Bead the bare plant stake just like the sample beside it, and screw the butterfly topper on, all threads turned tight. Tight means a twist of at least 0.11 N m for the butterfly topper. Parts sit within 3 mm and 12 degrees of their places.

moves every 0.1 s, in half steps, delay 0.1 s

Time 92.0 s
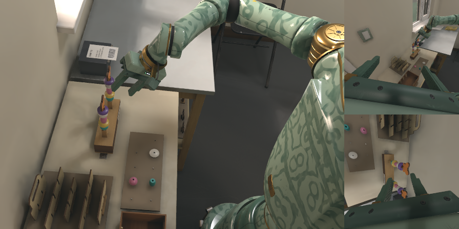C552 R485670397447585494419448475045e559631457 L530618274439534572579534551110e608649210

hold
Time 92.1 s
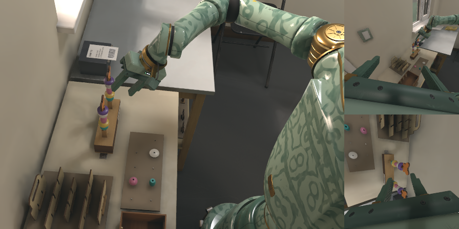C552 R485670397447585494419448475045e559631457 L530618274439534572579534551110e608649210

done
